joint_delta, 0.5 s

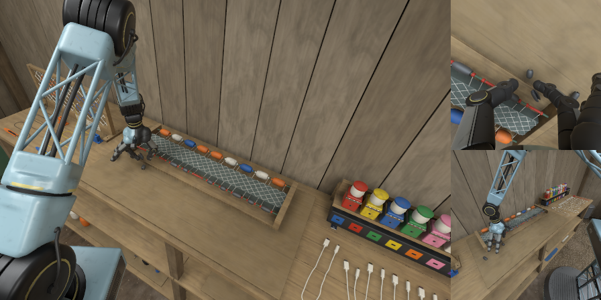R joints 13 47 19 102 -29 35 -69, 729 8 94, 1 -4 -100, -6 100 -4, 29, tips 0 -27 176, 30 124 157, 0 25 178, -30 125 157. Torso joints 603. Base. Camera -111 -324 878, 76 -4 -65, 1 -100 7

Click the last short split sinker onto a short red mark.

R477517483493506489544501t500500500i500500500m500500500r500500501
